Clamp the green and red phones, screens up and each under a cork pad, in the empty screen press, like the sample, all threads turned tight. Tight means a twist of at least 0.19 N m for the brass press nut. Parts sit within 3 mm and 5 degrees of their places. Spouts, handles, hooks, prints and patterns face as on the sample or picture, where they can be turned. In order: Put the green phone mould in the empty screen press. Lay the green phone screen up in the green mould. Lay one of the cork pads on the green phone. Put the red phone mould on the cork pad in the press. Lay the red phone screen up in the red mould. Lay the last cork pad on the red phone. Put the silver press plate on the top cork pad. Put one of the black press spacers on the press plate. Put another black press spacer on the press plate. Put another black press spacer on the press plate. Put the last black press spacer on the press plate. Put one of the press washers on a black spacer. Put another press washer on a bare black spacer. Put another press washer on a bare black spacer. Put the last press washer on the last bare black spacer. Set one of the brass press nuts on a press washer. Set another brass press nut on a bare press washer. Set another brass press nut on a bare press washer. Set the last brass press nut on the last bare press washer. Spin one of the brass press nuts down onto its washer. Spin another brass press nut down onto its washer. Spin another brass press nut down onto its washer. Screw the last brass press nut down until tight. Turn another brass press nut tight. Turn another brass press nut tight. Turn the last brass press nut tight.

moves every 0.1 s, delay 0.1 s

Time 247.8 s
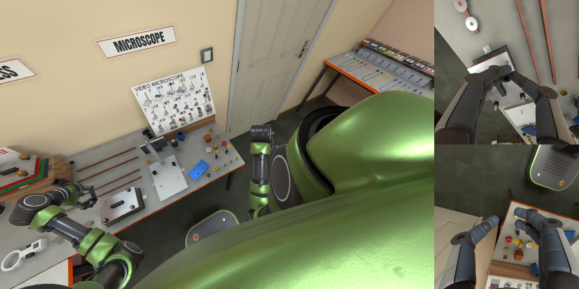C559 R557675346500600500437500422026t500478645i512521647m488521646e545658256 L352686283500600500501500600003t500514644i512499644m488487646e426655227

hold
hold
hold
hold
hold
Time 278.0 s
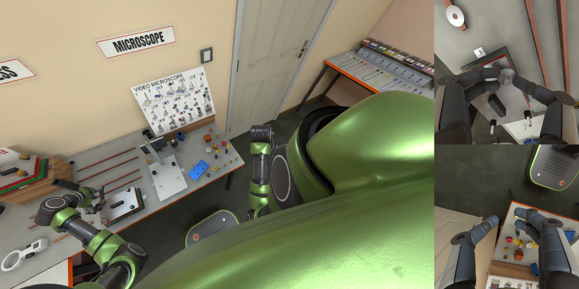C559 R557675346500600500437500422026t500478645i512521647m488521646e544658255 L353703284500600500502500600017t500517629i512483630m488483630e428656226

hold
Lt500497499i500502499
Lt500499500i500500499m500500499
L501499499t500504501i500497500m500496500
Lt500507501i500494500m500494500
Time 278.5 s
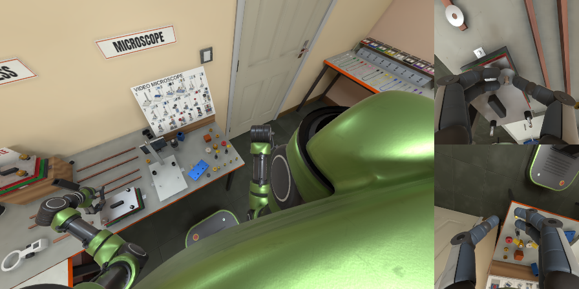C559 R557675346500600500437500422026t500478645i512521647m488521646e544658255 L353703284500600500502500600017t500517628i512482630m488483630e428656226

L501495499t500507501i500494501m500494501
L500490500
L500483500
L500479500
L501483499
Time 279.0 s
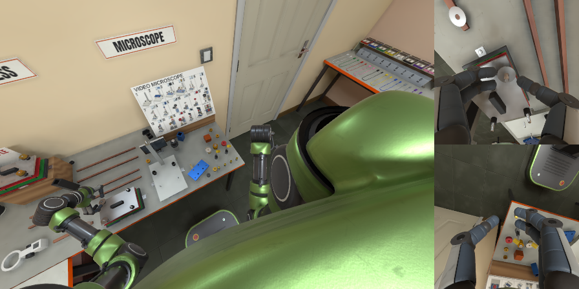C559 R557675346500600500437500422026t500478645i512521647m488521646e544658255 L353700284500600500502500600030t500524629i512477631m488477631e428656226

L501489499
hold
hold
hold
hold
L493493492500497501500t500502500i500499500m500498500
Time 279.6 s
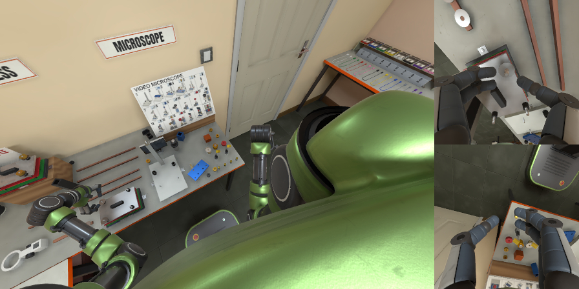C559 R557675346500600500437500422026t500478645i512521647m488521646e544658255 L353697284500600500502500600030t500524629i512476631m488477631e427656226

L483488482500493501500
L469496468500487500500
L458510457500481500500i500499500
L452526450500476500500
L448535447500473500500
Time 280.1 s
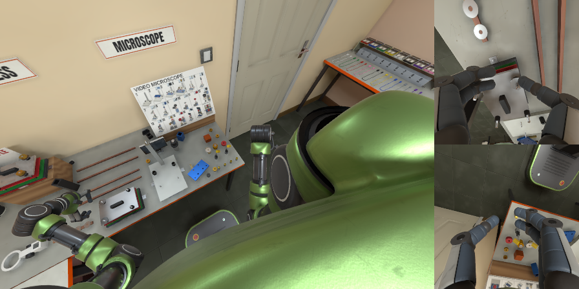C559 R557675346500600500437500422026t500478645i512521647m488521646e544658255 L343696274500600500488500599034t500526629i512475631m488475631e425655225

L450539448500473500500
L454541451499475500500
L463538460499480501500
L474534471499486501500
L485523483
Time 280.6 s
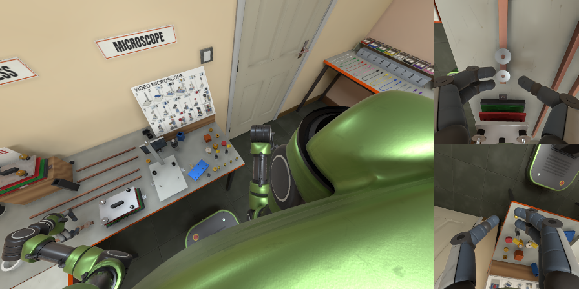C559 R557675346500600500437500422026t500478645i512521647m488521646e544658255 L325712256501600500456500590034t500526629i512475631m488475631e417653222

L494512492500496501500
L498504497
hold
hold
hold
hold
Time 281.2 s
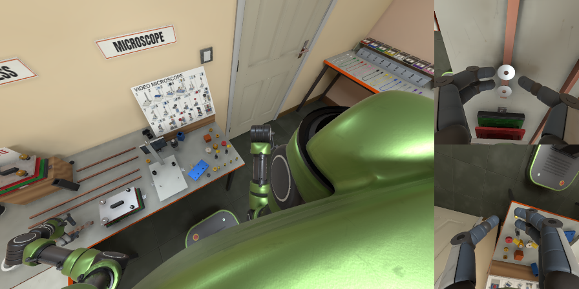C559 R557675346500600500437500422026t500478645i512521647m488521646e544658255 L322716253500600500452500588034t500526629i512475631m488475631e415653221

L501501499
L500503499
L501505499500500501500
L500506500
L501507500
L501507500
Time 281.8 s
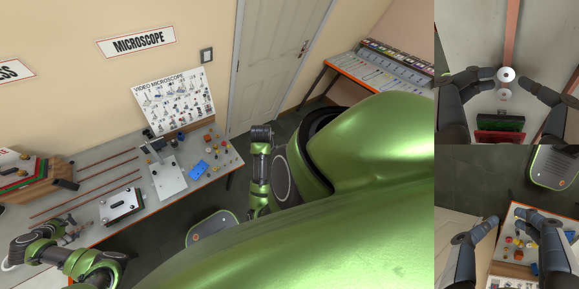C559 R557675346500600500437500422026t500478645i512521647m488521646e544658255 L322718253499600500452500588034t500526629i512475631m488475631e415653221

L501507500
L501505499
L501503499
hold
hold
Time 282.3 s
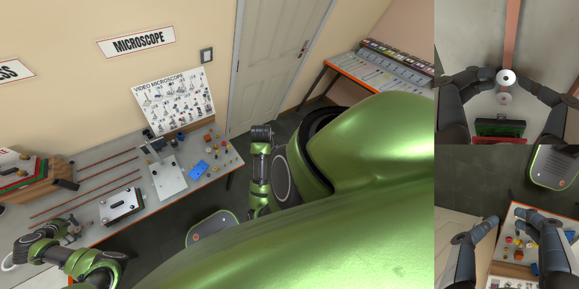C559 R557675346500600500437500422026t500478645i512521647m488521646e544658255 L322720253499600500452500588034t500526629i512475631m488475631e415653221

hold
Lt500496500i500504500m500504500
Lt500495500i500505500m500505500
Lt500495500i500505500m500505500
Lt500495500i500505500m500505500
Lt500495500i500505500m500505500
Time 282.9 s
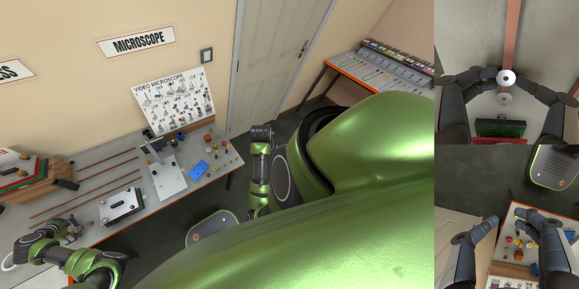C559 R557675346500600500437500422026t500478645i512521647m488521646e544658255 L322721253499600500452500588025t500522629i512480631m488480631e415653221

Lt500497500i500505500m500505500
Lt500499499i500501499m500501499
Lt500497497i500502498m500502498
hold
Lt500496498m500503499
L501499500i500502500
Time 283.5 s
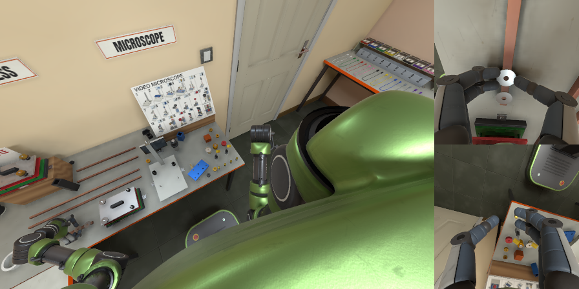C559 R557675346500600500437500422026t500478645i512521647m488521646e544658255 L322720253499600500452500588018t500518628i512483630m488483630e415653221

hold
L501499500
L501498500t500498500
hold
Li500502499
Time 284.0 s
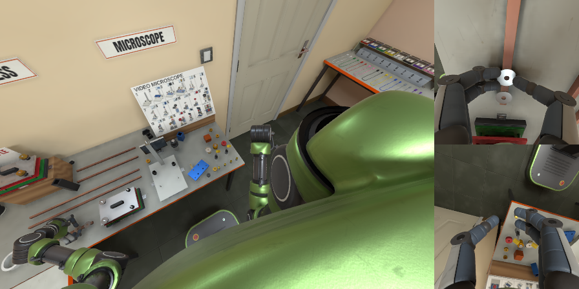C559 R557675346500600500437500422026t500478645i512521647m488521646e544658255 L322720253499600500452500588017t500518628i512483630m488483630e415653221

L500498499
L501496499
L501495499
L501493499
L501491500
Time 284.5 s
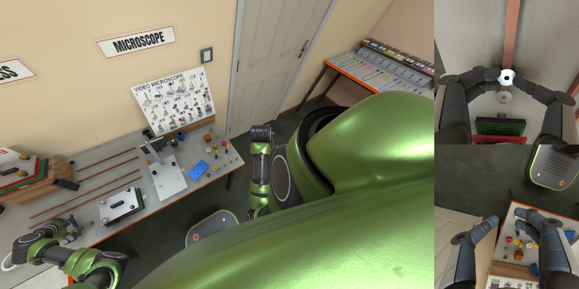C559 R557675346500600500437500422026t500478645i512521647m488521646e544658255 L322719253499600500452500588017t500518629i512483630m488484630e415653221

hold
L501495500
hold
hold
L503485501500501500500
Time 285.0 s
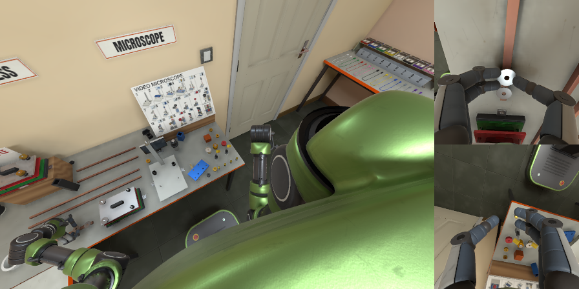C559 R557675346500600500437500422026t500478645i512521647m488521646e544658255 L322718253499600500452500588017t500518629i512483630m488484630e415653221

L506470504
L516455512500503500500
L528450521500503500500
L541453531500504500500
L551460539500505500500
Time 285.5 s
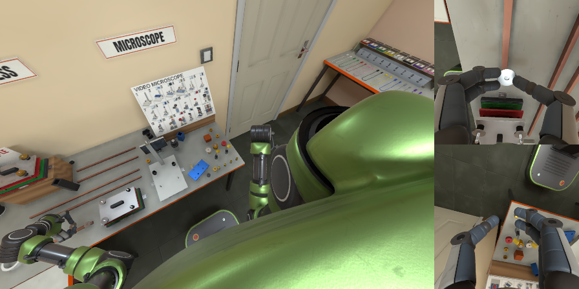C559 R557675346500600500437500422026t500478645i512521647m488521646e545658255 L327705257499600500454500589017t500518629i512483630m488484630e419654222

L557469544500505499500
L561477547500506499500
L562485548500506499500
L563490549500506499500
L563494548500505499500
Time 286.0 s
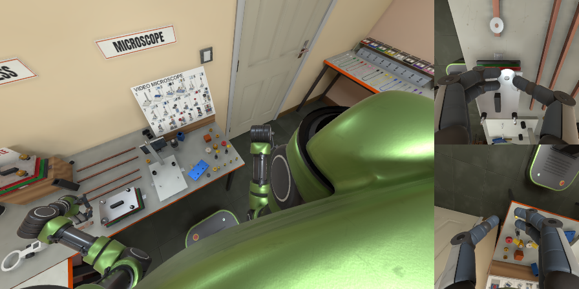C559 R557675346500600500437500422026t500478645i512521647m488521646e544658255 L349694275499600499461500592017t500518629i512483630m488484630e431657223

L563497548501505500500
L561500547501504500500
L557503544501504500500
L547507536
L536510526500502499500
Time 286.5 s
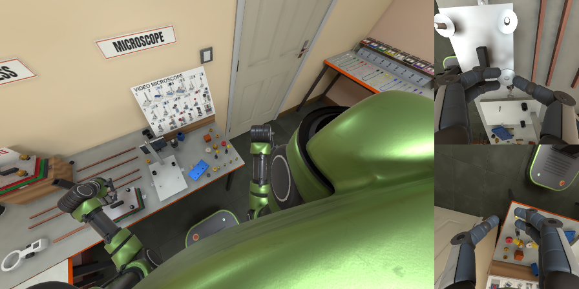C559 R557675346500600500437500422026t500478645i512521647m488521646e544658255 L374694295499600499467500594017t500518629i512483630m488484630e442658221

L522509516
hold
hold
hold
hold
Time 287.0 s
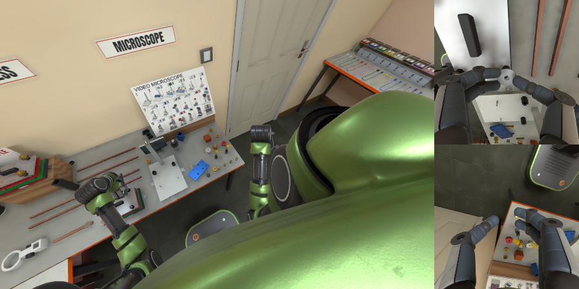C559 R557675346500600500437500422026t500478645i512521647m488521646e544658255 L380697299500600499468501595017t500518629i512483630m488484630e443659220

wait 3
L500500498
hold
hold
L500499499
hold
hold
L501499499
L503499500501500500500
L504501500
L503503500
L502505499
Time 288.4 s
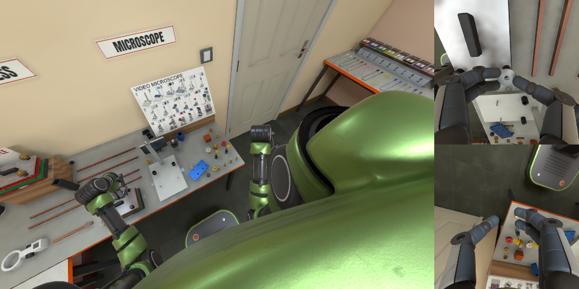C559 R557675346500600500437500422026t500478645i512521647m488521646e544658255 L380697299500600500467500595017t500518629i512483630m488484630e443659220

L501507499
L501507499
L500507499
L500499499
hold
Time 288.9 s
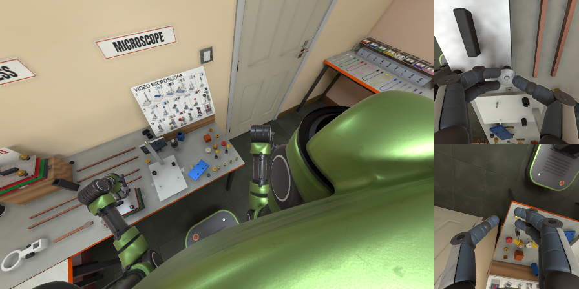C559 R557676346500600500437500422026t500478645i512521647m488521646e544658255 L380699299500600500467500595017t500518629i512483630m488484630e444659220

hold
hold
hold
hold
L500497499
L500495499
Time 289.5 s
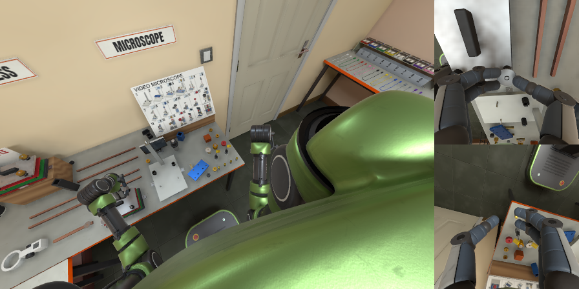C559 R557675346500600500437500422026t500478645i512521647m488521646e544658255 L380699299500600500467500595017t500518629i512483630m488483630e444659220

L500495499
hold
hold
hold
L501499499
L501498499
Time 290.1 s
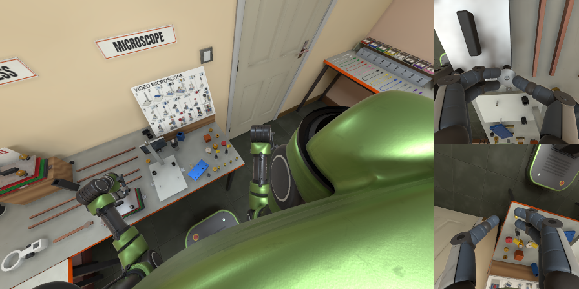C559 R557675346500600500437500422026t500478645i512521647m488521646e544658255 L380697299500600500467500595017t500518629i512483630m488483630e444659220

hold
L501500499
L501503499
L501505499
L501506499
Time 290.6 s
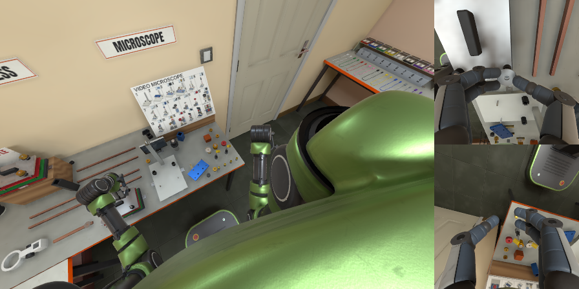C559 R557675346500600500437500422026t500478645i512521647m488521646e544658255 L380698299500600500467500595017t500518629i512483630m488483630e444659220

L500507500
L500507500
L500507500
L500507499
L501507499
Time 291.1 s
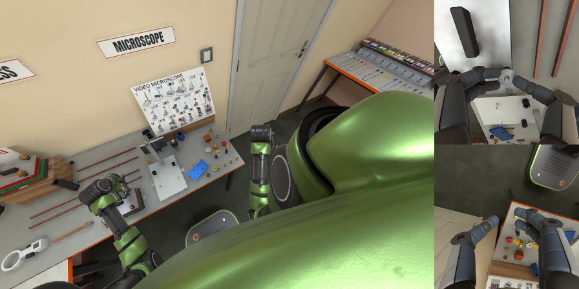C559 R557675346500600500437500422026t500478645i512521647m488521646e544658255 L380701299500600500467500595017t500518629i512483630m488484630e444659219

L500507499
L500505499
hold
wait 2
L501499499
Lt500501500i500498500m500498500
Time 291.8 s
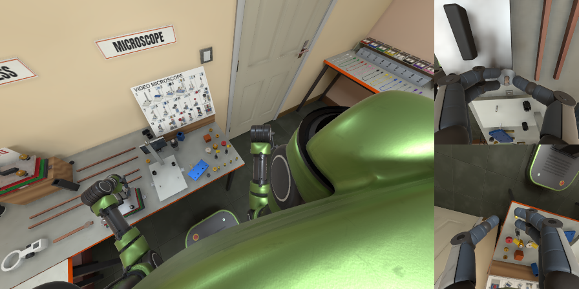C559 R557676346500600500437500422026t500478645i512521647m488521646e544658255 L380703299500600500467500595017t500518629i512483630m488484630e444659219

Lt500505500i500495500m500495500
L500498499t500507501i500493501m500493501
L500494499
L500489499m500497500
L500483500t500501500i500499500
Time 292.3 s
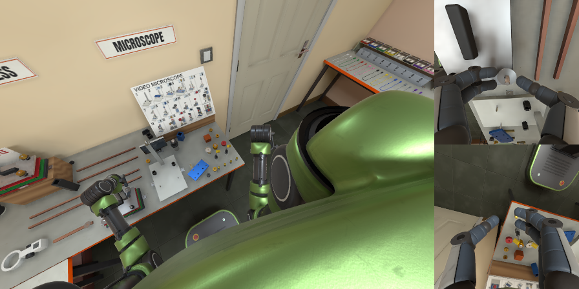C559 R557675346500600500437500422026t500478645i512521647m488521646e544658255 L380702299500600500467500595030t500524630i512477631m488477631e444659219

L500481500
L500484500
L501490499
hold
hold
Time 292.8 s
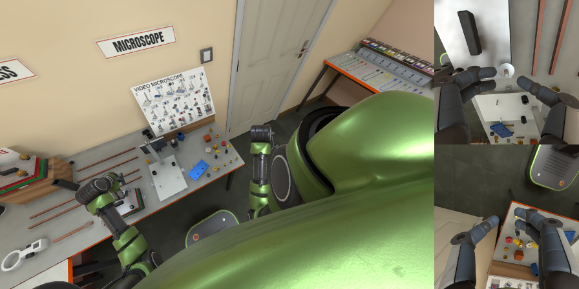C559 R557675346500600500437500422026t500478645i512521647m488521646e544658255 L380697299500600500467500595030t500524629i512477631m488477630e443659220

hold
hold
L493488494t500502500i500498500m500498500
L484477486500499500500
L468475473500498500500
L454481461500496500500
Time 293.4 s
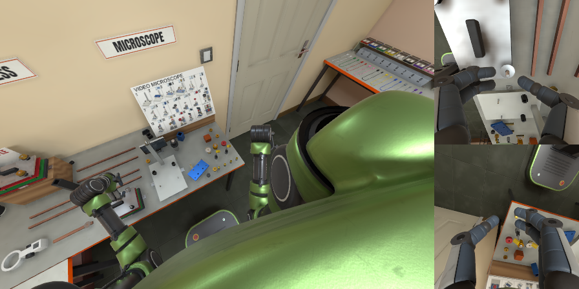C559 R557676346500600500437500422026t500478645i512521647m488521646e544658255 L376692296500600500467500594034t500526630i512475631m488475631e442658221

L443492451500495500500
L437501446500494500500
L436509445499494500500
L436515445499494501500
L438524447499494501500
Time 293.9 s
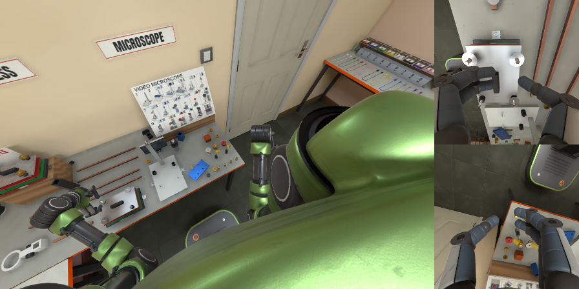C559 R557675346500600500437500422026t500478645i512521647m488521646e544658255 L353692276501600500460500592034t500526630i512475631m488475631e434658222

L441532450500493501500
L449543456500494501500
L459551464500495501500
L473552475500496501500
L485546486
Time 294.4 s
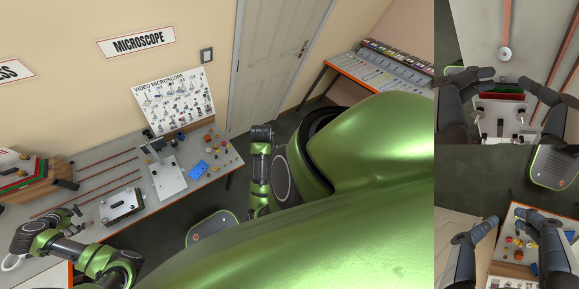C559 R557675346500600500437500422026t500478645i512521647m488521646e544658255 L334708260500600500453500588034t500526630i512475631m488475631e425656222

L494531493
hold
hold
hold
hold
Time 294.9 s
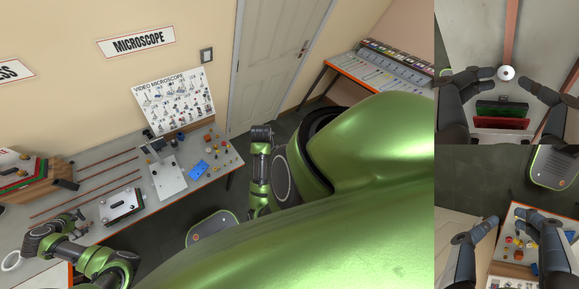C559 R557675346500600500437500422026t500478645i512521647m488521646e544658255 L332716258500600500452500588034t500526630i512475631m488475631e424655221

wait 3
L501499500
hold
hold
L501500500
L501502500499499499500
L502504500
L501505500
L501506499
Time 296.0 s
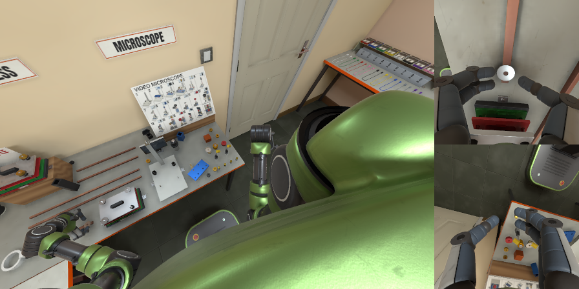C559 R557675346500600500437500422026t500478645i512521647m488521646e544658255 L332717259500600500451501587034t500526630i512475631m488475631e424655222

L501506499
L501506499
L501506499
L501505500
hold
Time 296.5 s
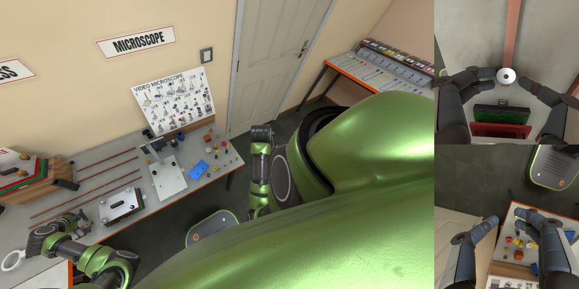C559 R557675346500600500437500422026t500478645i512521647m488521646e544658255 L332720259501600499451501587034t500526630i512475631m488475631e424655222

hold
hold
L500500499
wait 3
Lt500495500i500505500m500505500
hold
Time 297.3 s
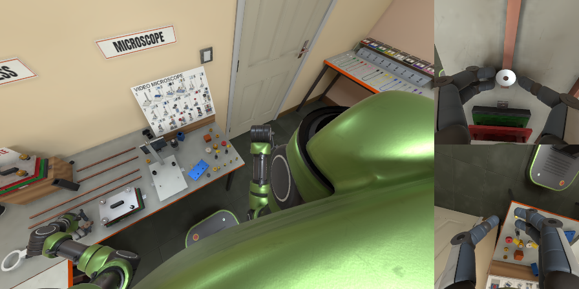C559 R557675346500600500437500422026t500478645i512521647m488521646e544658255 L332721259501600499451501587034t500526630i512475631m488475631e423655222

Lt500495500i500505500m500505500
Lt500495500i500505500m500505500
Lt500495500i500505500m500505500
Lt500499500i500505500m500505500
Lt500499499i500501499m500501499
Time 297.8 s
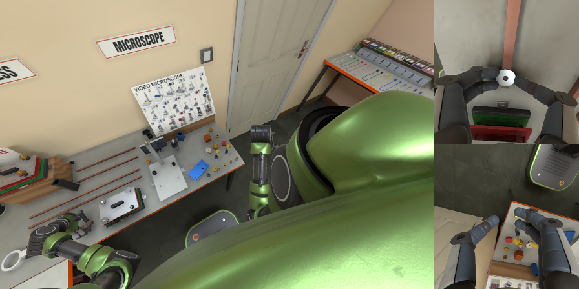C559 R557675346500600500437500422026t500478645i512521647m488521646e544658255 L332720259500600499451501587021t500520630i512482631m488481631e423655222

Lt500496497i500502498m500502498
hold
L501499500t500495498m500502499
Li500502499
L501498500t500498500i500502500
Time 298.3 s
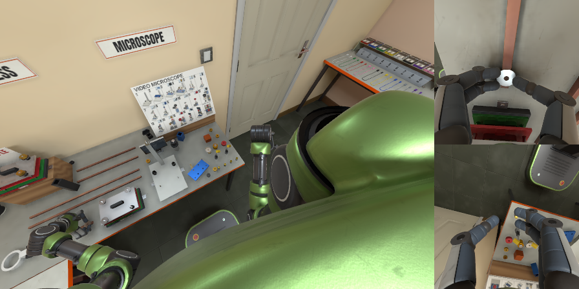C559 R557675346500600500437500422026t500478645i512521647m488521646e544658255 L332720259500600499451501587017t500517628i512483630m488483630e423655222

L501498499
Lm500502500
L501498499
hold
L501497500
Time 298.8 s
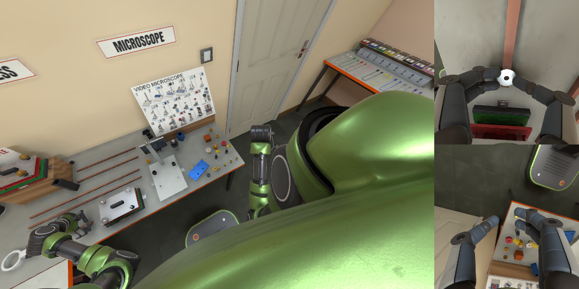C559 R557675346500600500437500422026t500478645i512521647m488521646e544658255 L332720259501600499451501587017t500517629i512483630m488483630e423655222

L501496500
L501494500
L500492499
L500491499
hold
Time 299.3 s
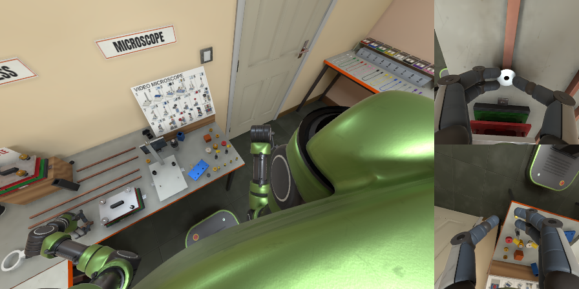C559 R557675346500600500437500422026t500478645i512521647m488521646e544658255 L332718259500600499451501587017t500517629i512483630m488483630e424655222

hold
hold
hold
L504484501500503500500
L508468502500507500500
L520451506500513500500
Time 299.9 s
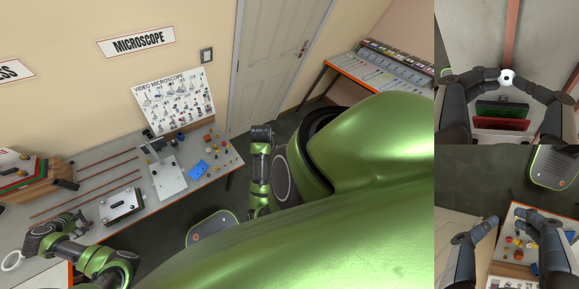C559 R557675346500600500437500422026t500478645i512521647m488521646e544658255 L333714259500600499453501588017t500517629i512483630m488483630e424656221

L534444510500519500500
L551446516500525500500
L563453520500529500500
L572464523500532500500
L578474525501533499500
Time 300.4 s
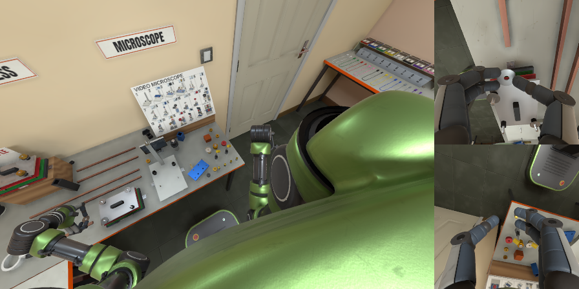C559 R557675346500600500437500422026t500478645i512521647m488521646e544658255 L351695265499600499483501599017t500517629i512483630m488483630e434658220

L580482525500533499500
L581489525500532499500
L580497525500529499500
L575505523501525499500
L560515518501519499500
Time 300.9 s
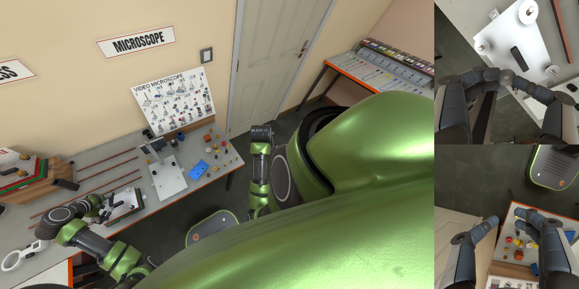C559 R557675346500600500437500422026t500478645i512521647m488521646e544658255 L378690274499600499521501598017t500517629i512483630m488483630e445659217

L542521512501514499500
L523518506
L511511503500504499500
L504505500
hold
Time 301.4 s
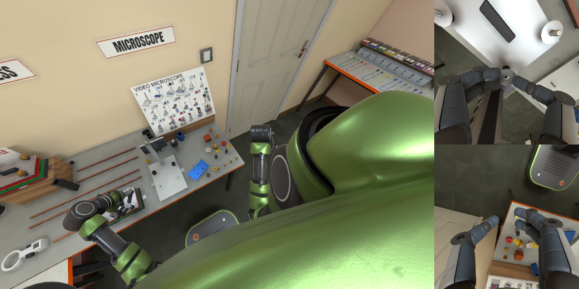C559 R557676347500600500437500422026t500478645i512521647m488521646e544658256 L391696278500600500536500593017t500517629i512483630m488483630e453659211

hold
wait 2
L502500498501500500500
L503501497
L503504497
L502505497
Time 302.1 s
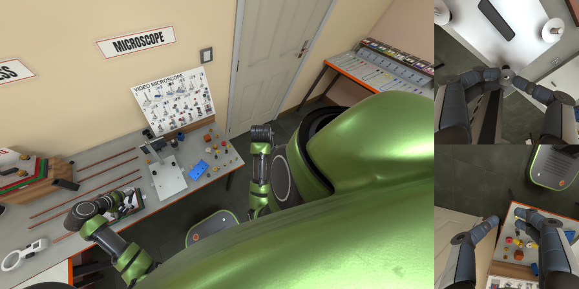C559 R557676347500600500437500422026t500478645i512521647m488521646e544658255 L392697278500600500536500593017t500517629i512483630m488483630e454659211

L501507498
L501507499
L500507499
L500507499
L500507499
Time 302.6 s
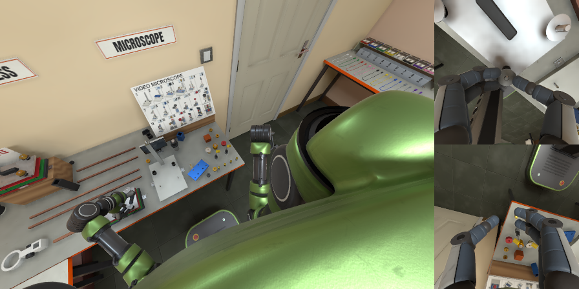C559 R557676347500600500437500422026t500478645i512521647m488521646e544658255 L392700278500600500536500593017t500517629i512483630m488483630e454659210

L501508499
L501508499
L501507499
hold
hold
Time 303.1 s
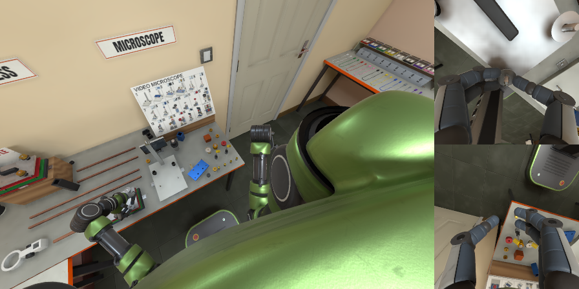C559 R557676347500600500437500422026t500478645i512521647m488521646e544658255 L392702277500600500536500593017t500517629i512483630m488483630e455658210

hold
Li500502499m500502499
Lt500500499i500500499m500500499
Lt500504500i500496500m500497500
L500499499t500507501i500494501m500494501
L500495499i500494501m500494501
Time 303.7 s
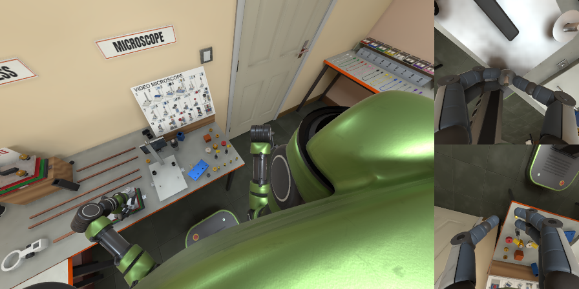C559 R557676347500600500437500422026t500478645i512521647m488521646e544658255 L392703277500600500536500593020t500519628i512482630m488482630e455658210

L500489499
L500483500
L500480500
L501484500
L501490499
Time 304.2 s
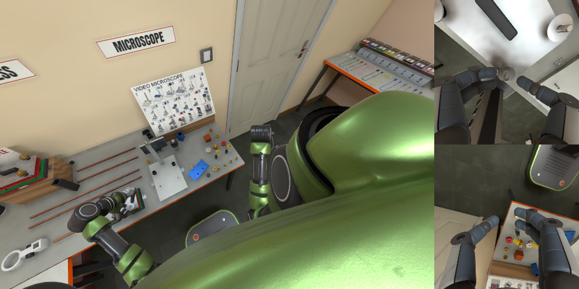C559 R557676347500600500437500422026t500478645i512521647m488521646e544658256 L392698278500600500536500593030t500524630i512477631m488477631e454659211

hold
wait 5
L500500499
hold
hold
R491504509500498500500t500496500i500504500m500503500 L496490491500494500500
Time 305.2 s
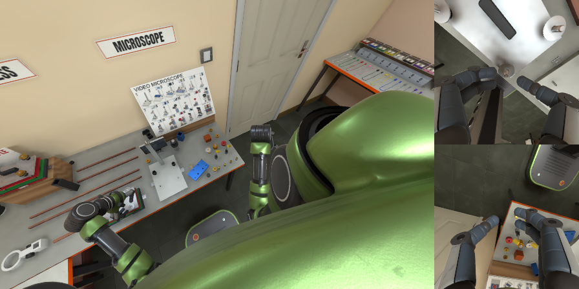C559 R557676347500600500437500422026t500478645i512521647m488521646e544658255 L392697278500600500536500593030t500524630i512477631m488477631e454659211

R480510519500496500500 L491481482500487500500
R467516533500492500500i500503500m500503500 L484474470500477500500
R458521542500488500500 L478473461500468500500
R452524548500485500500 L475474456500462500500
R449526551501482500500 L474475454500458500500
